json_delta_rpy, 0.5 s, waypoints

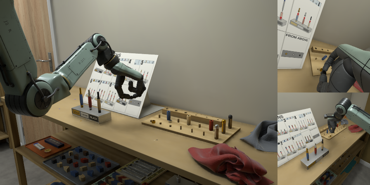R 549 249 112, 3 -1 -100, 97 -24 3, 3, tips 22 39 128, 25 69 131, 8 54 76, -13 51 67. Camera 134 -702 414, 41 88 -26, 90 -43 -4

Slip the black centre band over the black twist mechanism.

{"arm": {"position": {"x": -93.0, "y": 108.8, "z": 41.1}, "rotation": {"roll": 0.3, "pitch": 0.5, "yaw": 28.7}, "grip": 0.00, "thumb": {"thumb_x": 0.8, "thumb_y": 4.5, "thumb_z": -1.3}, "index": {"index_x": 0.7, "index_y": -4.4, "index_z": -1.8}, "middle": {"middle_x": 0.0, "middle_y": -0.2, "middle_z": 0.6}, "ring": {"ring_x": 0.0, "ring_y": 0.0, "ring_z": -0.1}}}
